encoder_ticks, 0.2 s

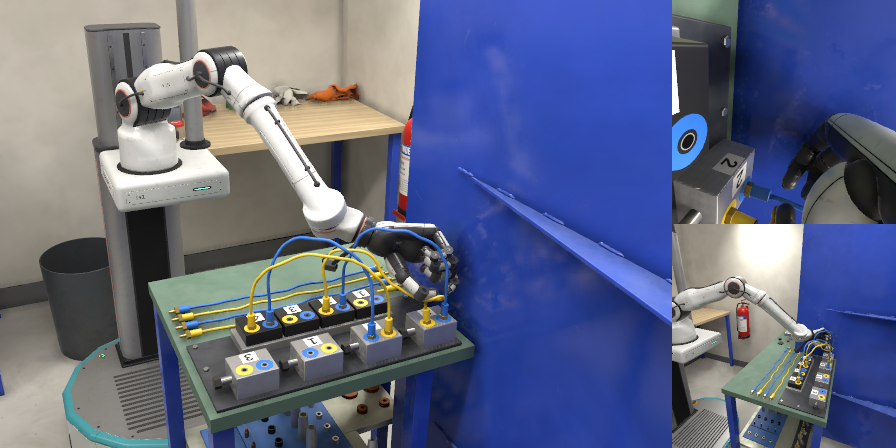R joints -20 63 67 -55 -39 -15, 875 413 105, 87 19 -46, -22 98 0, 6, tips 20 47 152, 25 88 156, 9 62 100, -14 59 90, -31 56 81. Torso joints 590. Base. Camera 1835 -302 787, -82 40 -41, 43 90 2
1815,2766,2814,1418,1610,1879,6,20,47,152,25,88,156,9,62,100,-14,59,90,-31,56,81,590,0,0,2048

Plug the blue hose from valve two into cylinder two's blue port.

1807,2704,2908,1481,1605,1823,23,28,34,156,24,96,157,9,62,103,-14,59,93,-30,56,83,590,0,0,2048
